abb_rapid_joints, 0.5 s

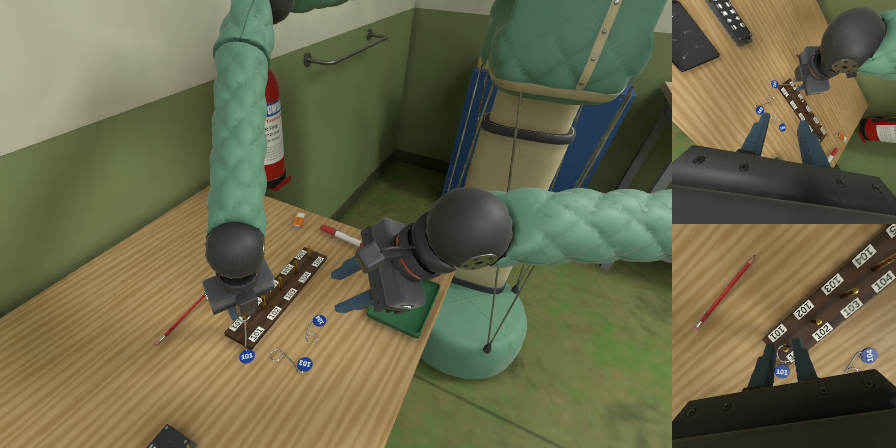R joints 83 42 -121 71 90 -67 -24, 849 -479 70, -15 -21 -97, -82 57 0, 24. L joints 60 7 -68 72 -103 60 1, 862 -266 241, 4 -66 -75, -79 -48 38, 39. Torso joints 887. Camera 1191 -146 640, -72 -30 -62, -40 92 2
T_ROB_R: MoveAbsJ [83.2,42.4,-121.4,70.5,89.8,-67.5,-24.5], vmax, fine, tool0;
T_ROB_R: g_MoveTo 24.2;
T_ROB_L: MoveAbsJ [59.6,7.3,-67.6,72.4,-102.8,59.9,0.8], vmax, fine, tool0;
T_ROB_L: g_MoveTo 39.5;
Set_torso [887.5];

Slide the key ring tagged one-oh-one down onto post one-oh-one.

T_ROB_R: MoveAbsJ [82.4,42.5,-121.0,70.1,89.7,-66.7,-25.8], vmax, fine, tool0;
T_ROB_R: g_MoveTo 20.6;
T_ROB_L: MoveAbsJ [59.5,6.8,-68.8,72.0,-105.3,58.9,3.0], vmax, fine, tool0;
